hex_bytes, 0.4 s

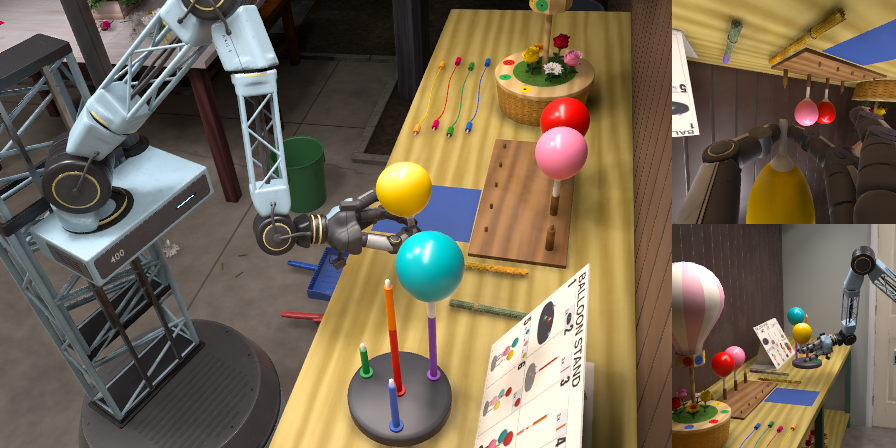R 39 918 1022, 96 23 18, -18 1 98, 4, tips 0 -15 174, 30 95 176, 0 12 176, -30 94 176. Base. Camera 1890, -8 66 75, 99 12 0

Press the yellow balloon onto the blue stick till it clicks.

8864784DA7CD80C7F7FFF800800800800800800800800800800800800800800800
